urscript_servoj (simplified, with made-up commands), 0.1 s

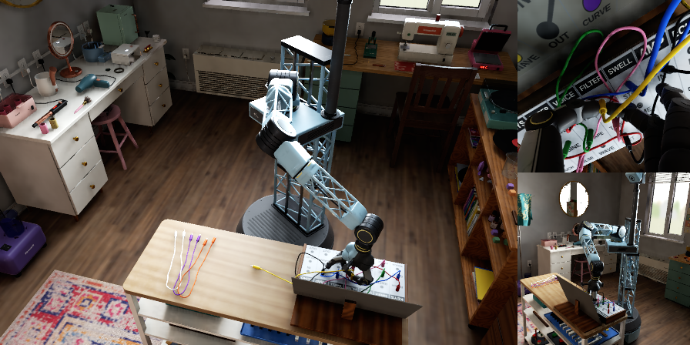R joints -43 81 56 75 108 -64 16, 309 748 74, 5 -6 -100, 9 -99 6, 5, tips 0 -17 157, 30 95 176, 0 11 160, -30 95 176. Torso joints 614. Base. Camera 1189 1318 1410, -46 -62 -63, -80 60 0
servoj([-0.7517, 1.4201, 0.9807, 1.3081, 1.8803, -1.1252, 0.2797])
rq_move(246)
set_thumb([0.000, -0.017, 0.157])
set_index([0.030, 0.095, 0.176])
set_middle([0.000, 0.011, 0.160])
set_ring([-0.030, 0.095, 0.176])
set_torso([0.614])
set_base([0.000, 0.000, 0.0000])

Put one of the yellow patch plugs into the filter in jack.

servoj([-0.7519, 1.4222, 0.9791, 1.3071, 1.8788, -1.1239, 0.2799])
rq_move(255)
set_thumb([0.000, 0.003, 0.144])
set_middle([0.000, -0.020, 0.137])
